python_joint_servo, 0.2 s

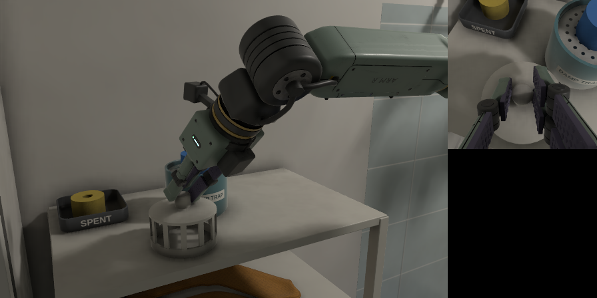R joints 52 104 -66 144 -104 78 74, 617 176 89, 62 28 -73, 41 -91 -1, 22. Torso joints 570. Camera 113 299 278, 91 -34 -25, -35 -94 -1
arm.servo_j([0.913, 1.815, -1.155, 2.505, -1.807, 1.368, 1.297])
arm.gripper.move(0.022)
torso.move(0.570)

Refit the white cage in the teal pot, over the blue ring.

arm.servo_j([0.912, 1.829, -1.120, 2.488, -1.769, 1.379, 1.281])
arm.gripper.move(0.018)
